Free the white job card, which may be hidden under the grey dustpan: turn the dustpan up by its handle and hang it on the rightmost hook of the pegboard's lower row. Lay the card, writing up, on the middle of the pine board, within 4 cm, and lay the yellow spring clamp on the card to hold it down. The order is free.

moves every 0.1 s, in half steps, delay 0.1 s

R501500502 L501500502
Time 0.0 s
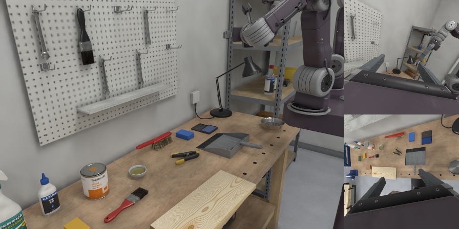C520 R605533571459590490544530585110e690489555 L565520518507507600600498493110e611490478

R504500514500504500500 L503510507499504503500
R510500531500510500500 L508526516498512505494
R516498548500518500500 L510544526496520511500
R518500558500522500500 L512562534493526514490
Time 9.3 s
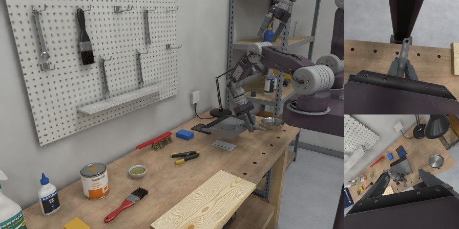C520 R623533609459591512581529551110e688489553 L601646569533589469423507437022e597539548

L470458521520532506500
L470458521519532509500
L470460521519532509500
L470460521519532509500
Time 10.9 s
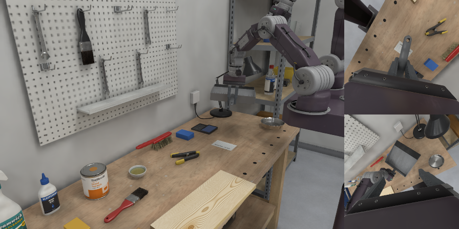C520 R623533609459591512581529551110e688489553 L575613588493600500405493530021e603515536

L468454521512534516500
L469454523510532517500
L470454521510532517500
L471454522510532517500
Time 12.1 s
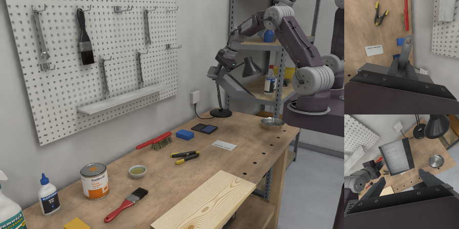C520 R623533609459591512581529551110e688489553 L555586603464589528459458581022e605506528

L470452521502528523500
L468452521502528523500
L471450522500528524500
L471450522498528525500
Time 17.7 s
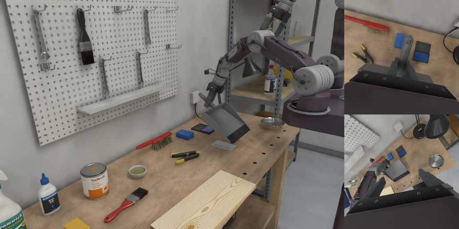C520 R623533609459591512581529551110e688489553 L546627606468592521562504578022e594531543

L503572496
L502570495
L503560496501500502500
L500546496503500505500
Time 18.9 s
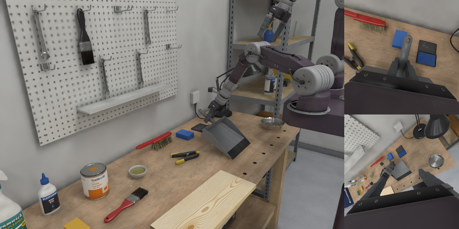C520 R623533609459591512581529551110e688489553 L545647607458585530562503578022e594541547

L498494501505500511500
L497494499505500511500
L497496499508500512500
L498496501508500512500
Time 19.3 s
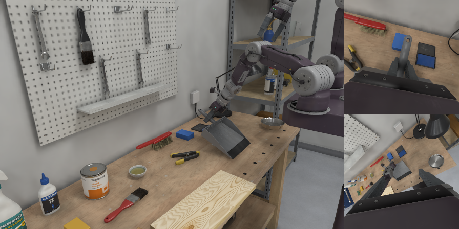C520 R623533609459591512581529551110e688489553 L545646607453582534562503579022e594541548

L497496499509500514500
L498494501510502517500
L498494501513502518500
L498494501514502520500
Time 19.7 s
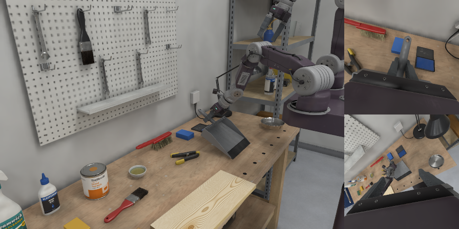C520 R623533609459591512581529551110e688489553 L544646607446573540562503578022e596542549

L496494502515500522500
L497492504515500522500
L498486501514502520500
L496476502510502517500
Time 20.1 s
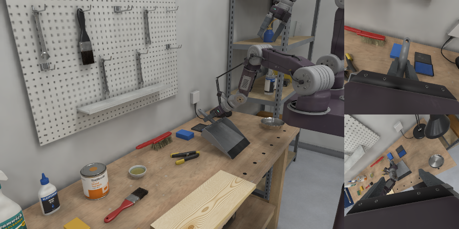C520 R623533609459591512581529551110e688489553 L544645608438562547562503578021e597545550

L494464501506500513500
L493452503
L495446503
L496448502
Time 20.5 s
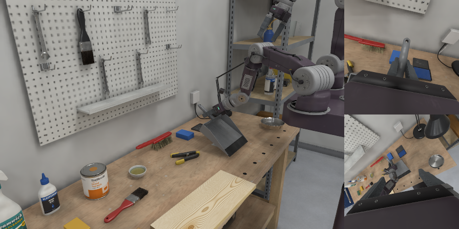C520 R623533609459591512581529551110e688489553 L543636609434556550562504578022e598540549

L496460500
L497472499
L497484499
hold
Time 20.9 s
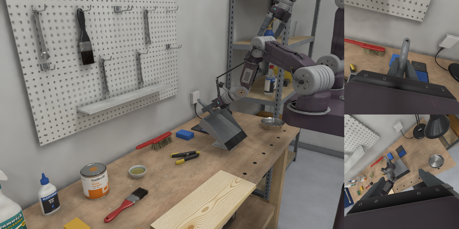C520 R623533609459591512581529551110e688489553 L542630610434556550562504578022e599536548

hold
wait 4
L502496495
hold
hold
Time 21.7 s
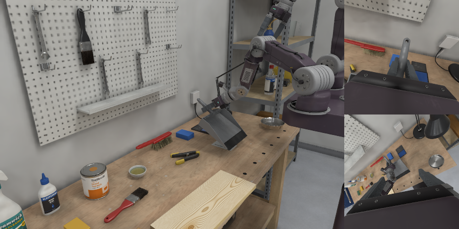C520 R623533609459591512581529551110e688489553 L542630610434556550562504578022e599536548

hold
L501486497
L498470501501500497500
L495452503503500496500
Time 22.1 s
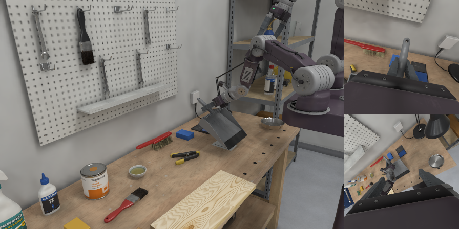C520 R623533609459591512581529551110e688489553 L542628610434556550562504578022e599535547

L494436505
L492420506504500498500
L490410507505498497500
L489404510507498497500
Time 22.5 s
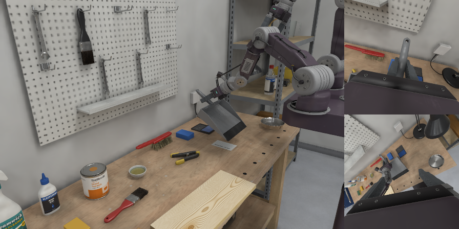C520 R623533609459591512581529551110e688489553 L539612612435556551562500578022e600523541

L487402510505500497500
L487402510505500497500
L487402510505498497500
L489404510505498497500
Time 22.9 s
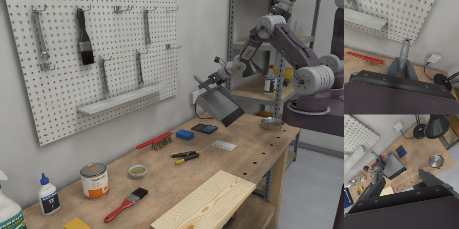C520 R623533609459591512581529551110e688489553 L537594614436555553562496579022e601515536

L489404510505500497500
L489410510505500497500
L491416509505500497500
L490422507505500497500
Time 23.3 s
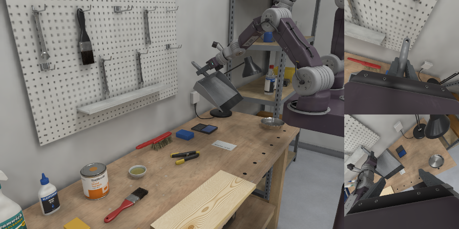C520 R623533609459591512581529551110e688489553 L534575617436554555561492579022e603508530

L492426506505500497500
L492430506
L492430506504500500500
L489428510504500500500
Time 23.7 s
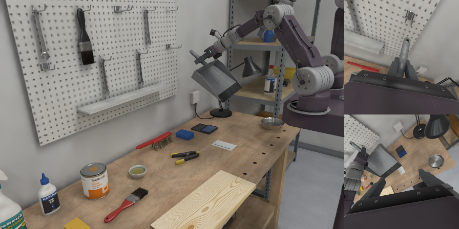C520 R623533609459591512581529551110e688489553 L532560619437553557561489578022e603505526

L485426511504498498500
L479432516
L473446522
L468478526498502496500
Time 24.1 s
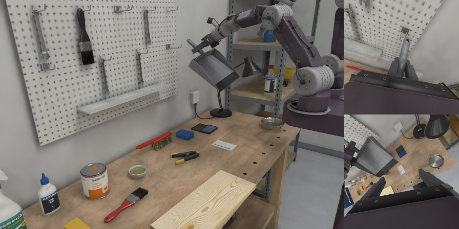C520 R623533609459591512581529551110e688489553 L528546622437553557560487579022e602506527

L468506526497502495500
L476516520498500496500
L485514511498500496500
L496506502
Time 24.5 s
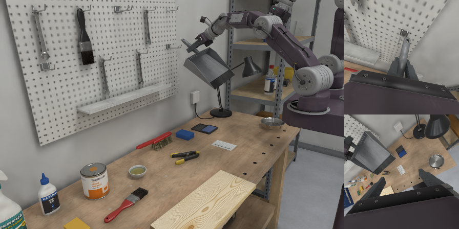C520 R623533609460591512581529551110e688489553 L522547627439556556560487579022e597515533

hold
hold
hold
hold
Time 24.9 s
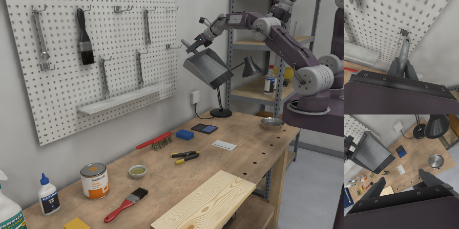C520 R623533609459591512581529551110e688489553 L522547628439556556561487578022e596517534

hold
L501500497
hold
L505498496
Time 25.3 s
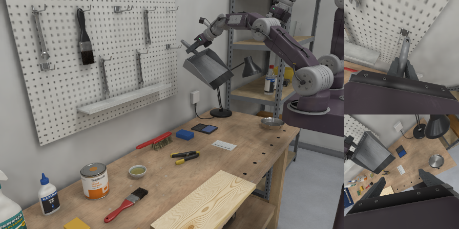C520 R623533609460591512581529551110e688489553 L522548628439556556560487578022e595517535

hold
hold
hold
L501502497496500497500
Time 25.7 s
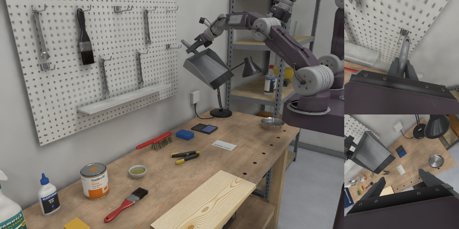C520 R623533609459591512581529551110e688489553 L522548628439556556561487578022e596517535

L501504497
L501506497496500497500
L501506497496500497500
L501504497496500495500
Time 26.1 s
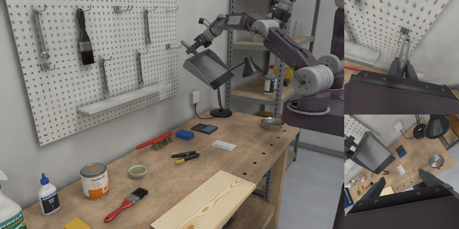C520 R623533609459591512581529551110e688489553 L522549628440558555560488579022e595519536

L501502497
L501502497
hold
hold
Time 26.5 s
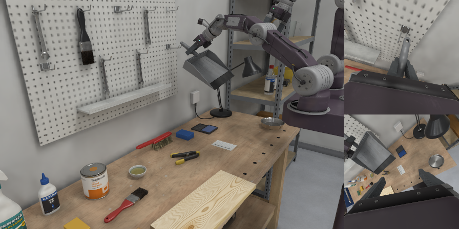C520 R623533609459591512581529551110e688489553 L521550629441560554560488579022e594522538

hold
hold
hold
L504496494
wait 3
L502500495499498498500
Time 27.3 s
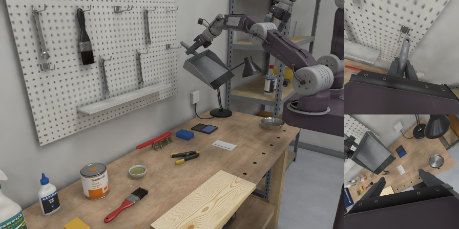C520 R623533609459591512581529551110e688489553 L521550629441560554560488579022e594521537

L500504496
L498506496501500497500
L498508496
L498508496499500498500
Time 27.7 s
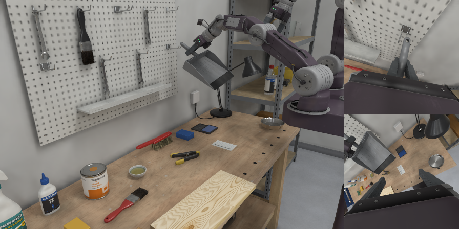C520 R623533609459591512581529551110e688489553 L521551629441560554560487579022e593522538

L499508498
hold
L503500496
hold
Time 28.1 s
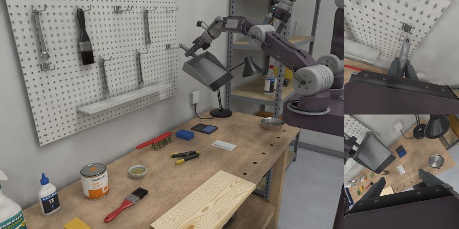C520 R623533609459591512581529551110e688489553 L520553629441560554560487579022e593524538

hold
L499502498504500503500
L496508502507500506500
L495510503509500509500
L495510503509500509500
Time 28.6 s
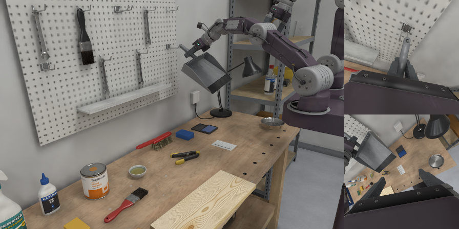C520 R623533609459591512581529551110e688489553 L519554630439556556560486579022e593522537

L495508503509500509500
L495506504510500511500
L496504502509500509500
L496502502508500507500
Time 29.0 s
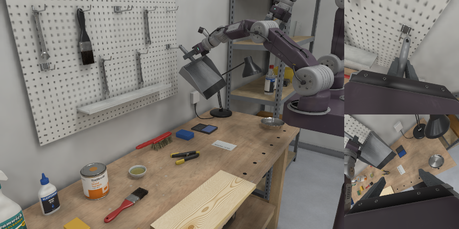C520 R623533609459591512581529551110e688489553 L517556632434546560561486578022e594520536

L496504502507500506500
L496504502505500506500
L497502499505500506500
L497502499504500505500
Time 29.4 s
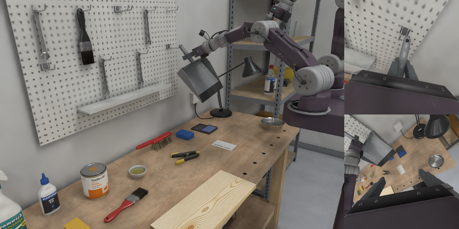C520 R623533609459591512581529551110e688489553 L516557633432538562562485577022e595519536

L497504499506500504500
L496506502507500506500
L495508503507500506500
L494510505507500506500
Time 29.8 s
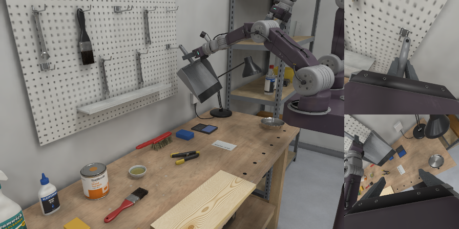C520 R623533609459591512581530551110e688489553 L516557633430533564563485576022e595520537

L490512507508500507500
L489514510510502507500
L485516511511502508500
L483518515511500510500
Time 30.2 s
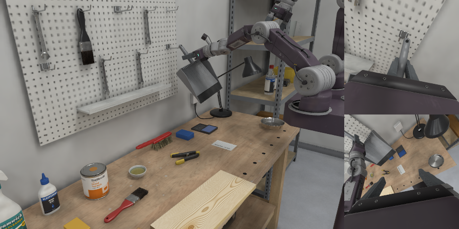C520 R624532608459591512580530552110e688489553 L516557633428525565564485576022e594520537

L478518519514500511500
L476520524514502511500
L472520526515504513500
L472520524513502514500
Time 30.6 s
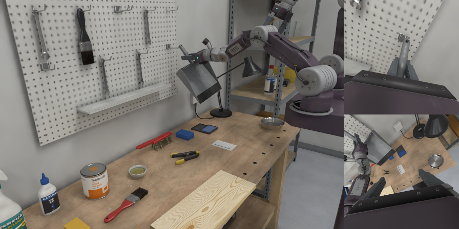C520 R624532607459590512580530552110e688489553 L515557634427512567565484574022e593525539

L490506511499500498500
L491506509501502497500
hold
hold
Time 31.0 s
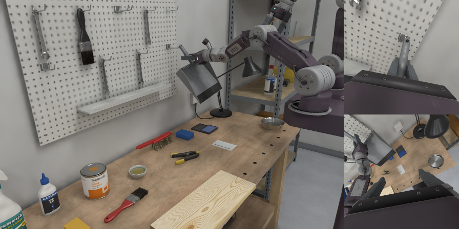C520 R623533608459591512580529551110e688489553 L514557634426513567565485575022e593524539

hold
L491504509
L493504508
L494504507
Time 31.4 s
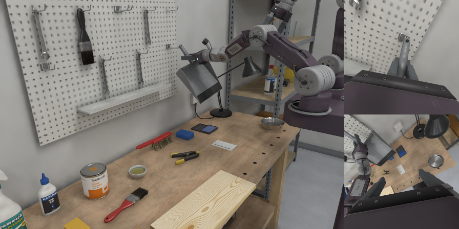C520 R624532608459591512581530551110e688489553 L514557634427513567565485574022e593524539

L495504504
L497504504
L498502501
hold
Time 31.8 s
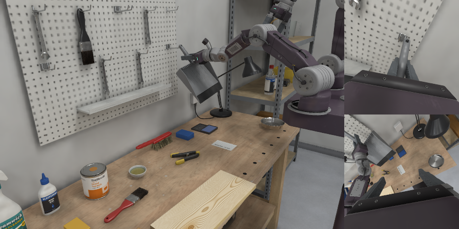C520 R623533609459591512581529551110e688489553 L514557634427513567565485574022e594523539

L498500501502500499500
L500500500500500496500
L502500499497500495500
L501500497497500493500
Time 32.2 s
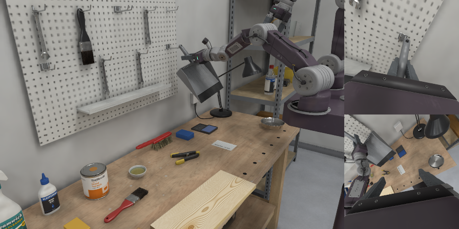C520 R623533609459591512581529551110e688489553 L515557634427515567565484575022e594522538

L503500496493502490500
L505500496493502490500
L504498494493500490500
L504496494494500492500
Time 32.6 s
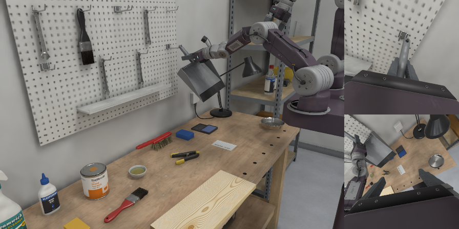C520 R623533609460591512581529551110e688489553 L515557634429523566564484575022e594520537

L506494493494500492500
L506494493492500493500
L506494493495500494500
L504494494496500495500
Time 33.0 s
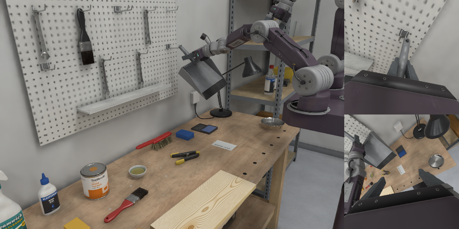C520 R623533609459591512581529551110e688489553 L516557633430530565563484576022e595519536

L504496494496500495500
L504496494496500495500
L505496496496500495500
L505496496496500495500
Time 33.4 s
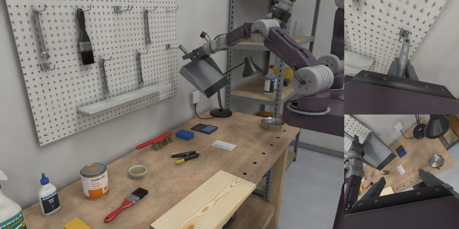C520 R623533609459591512581529551110e688489553 L516557633431533564563484576022e595518536

L503496496496500495500
L502496495496500495500
L503496496496502495500
L503498496
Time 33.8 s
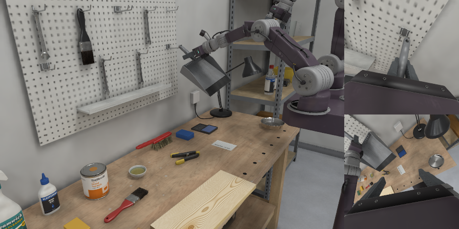C520 R623533609459591512581529551110e688489553 L517556632432538563562484577022e595518536

hold
hold
hold
L503498496496498502500
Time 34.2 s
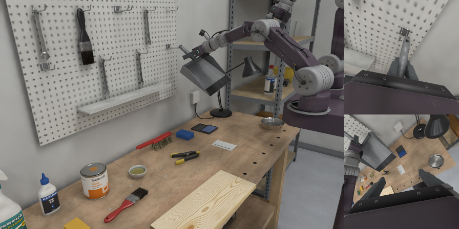C520 R623533609459591512581529551110e688489553 L517556632433538563563484576022e595518536

L502500495495496503500
L502500495495496503500
L502502495494496505500
L500504496494496505500
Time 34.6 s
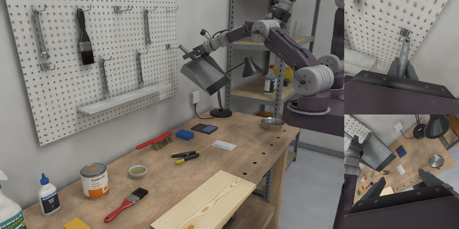C520 R623533609459591512581529551110e688489553 L517556632430539560561488579022e595519536

L498504496496494506500
L498502496500494504500
L498502496501496506500
L498502496501498506500
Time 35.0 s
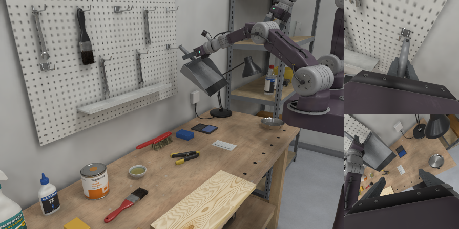C520 R623533609459591512581529551110e688489553 L516557633425535556558493581022e596521539

L499502498503498505500
L499502498505500506500
L497502499505500506500
L497502499504500505500
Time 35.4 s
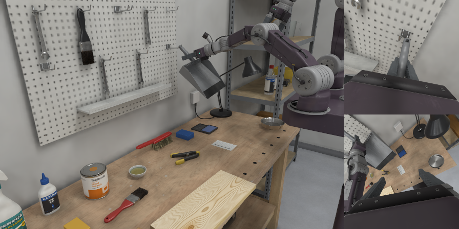C520 R623533609459591512581529551110e688489553 L515558633423529557558493581022e596522539

L499502498504500503500
hold
hold
hold
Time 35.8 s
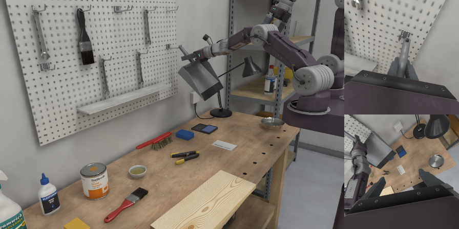C520 R623533609459591512581529551110e688489553 L514558634422526558558492581022e596523540

hold
L501502497501500502500
L499502498504502503500
L497504499504502505500
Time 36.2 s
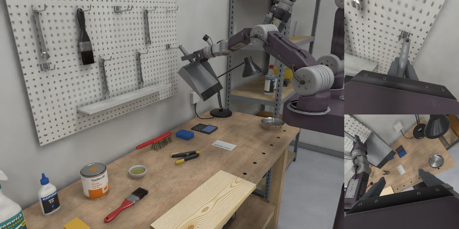C520 R623533609459591512581529551110e688489553 L514558634422523558558492581022e596524540

L497504499504500505500
L496504500504500505500
L497502499504500505500
L497502499504500505500
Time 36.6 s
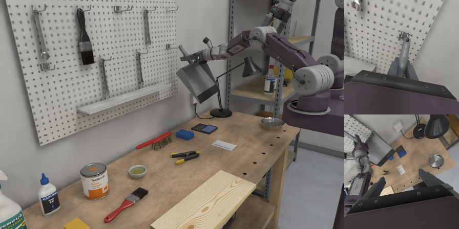C520 R623533609459591512581529551110e688489553 L513559635421518559559492580022e595525541

L497502499504500505500
L497500499506500504500
L497500499506500504500
L497500499504500505500
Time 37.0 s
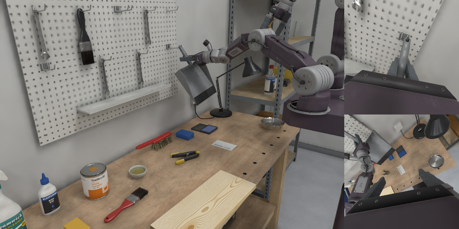C520 R623533609459591512581529551110e688489553 L512559636421511560559491580022e594529542

L499500498504500503500
L501500497503500501500
hold
hold
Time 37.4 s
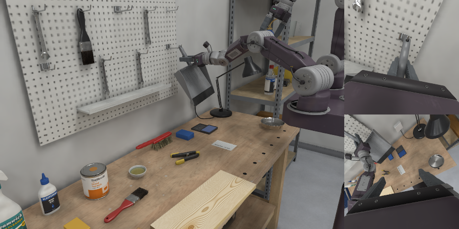C520 R623533609459591512581529551110e688489553 L511559636420507560559490580022e594530543

L501500497
L500500500502500499500
L496500502504502500500
L495500503505502502500
L495500503504500503500
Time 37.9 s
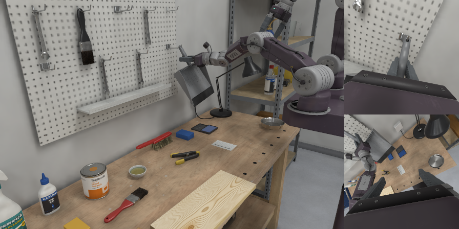C520 R623533609459591512581529551110e688489553 L511559637421506560560489579022e593531543

L495500503504500503500
L496498502504500503500
L496498502504502503500
L496498502504502503500
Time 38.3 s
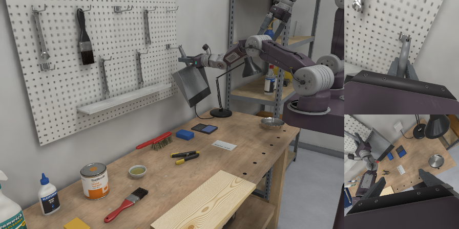C520 R623533609459591512581529551110e688489553 L510560638421500561560488579022e592535544

L496498502504500503500
L496498502504500503500
L496498502504500503500
L496498500504500503500
